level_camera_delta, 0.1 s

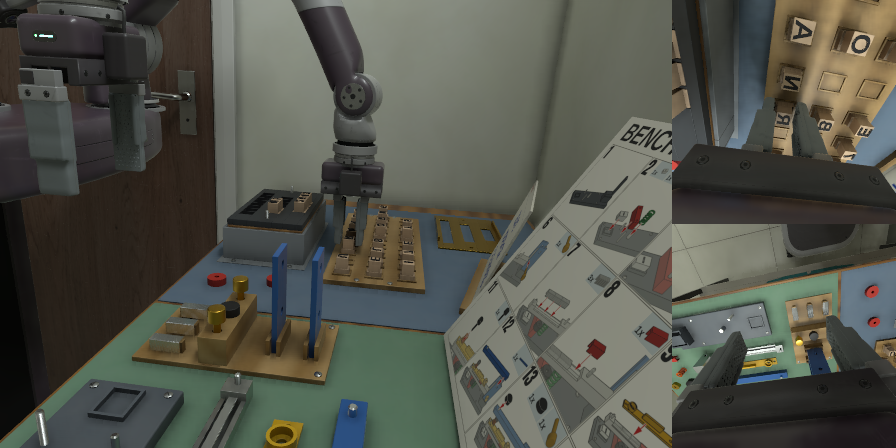R -210 93 427, 0 100 0, 14 0 99, 94. L 34 255 745, -1 100 -1, 99 0 -14, 24. Base. Camera 292, 2 30 95, 100 -5 0

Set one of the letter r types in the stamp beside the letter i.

R500500500 L501503500500500500500 B500500500
